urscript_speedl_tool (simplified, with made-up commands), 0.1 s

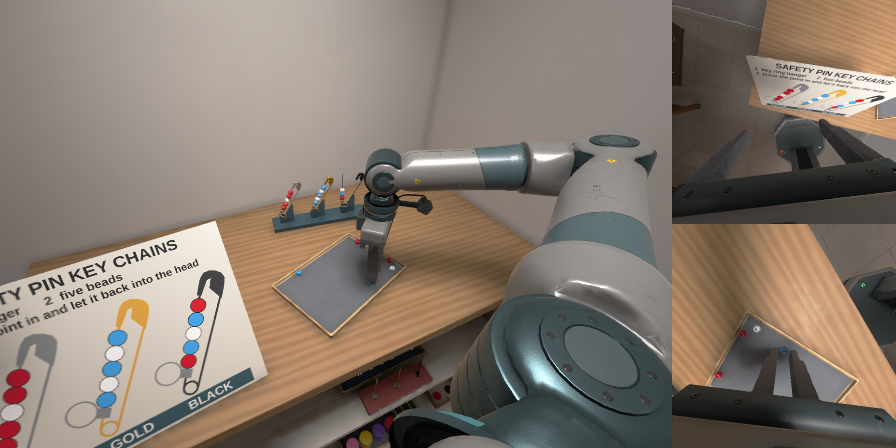R 90 535 525, 0 100 0, -33 0 -94, 21. L -405 231 152, 0 100 0, 67 0 74, 128. Base. Head -48 37. Camera 1402, 0 60 80, 100 0 0

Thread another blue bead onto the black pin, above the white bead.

right: speedl(in_tool([0.002, 0.005, 0.012, 0.01, 0.03, 0.05]), a=5)
right: rq_move(214)
left: speedl(in_tool([0.000, 0.000, 0.000, 0.00, 0.00, 0.00]), a=5)
left: rq_move(0)
set_base([0.000, 0.000, 0.00])
set_head([0.00, 0.00])
